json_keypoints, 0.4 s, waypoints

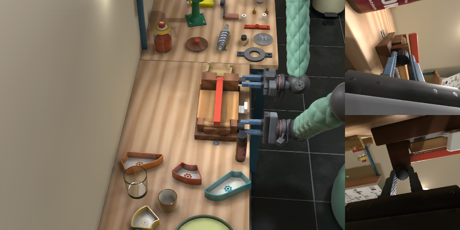R 767 46 92, 100 0 0, 0 100 -4, 26. L 768 260 55, 100 0 0, 0 -40 92, 26. Base. Camera 840 1535 1420, 10 -69 -72, -99 -11 -4
{"right": {"points": [647.0, 46.3, 91.9, 767.0, 23.4, 92.5, 767.0, 69.5, 90.8]}, "left": {"points": [647.8, 260.1, 55.2, 767.8, 250.9, 76.3, 767.8, 269.2, 33.9]}, "base": [0.0, 0.0, 0.000]}

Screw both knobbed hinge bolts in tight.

{"right": {"points": [646.9, 47.1, 91.7, 766.9, 17.5, 84.5, 766.9, 77.0, 98.6]}, "left": {"points": [647.8, 260.7, 54.8, 767.7, 241.3, 78.9, 767.9, 280.3, 31.8]}, "base": [-0.1, 0.0, 0.000]}
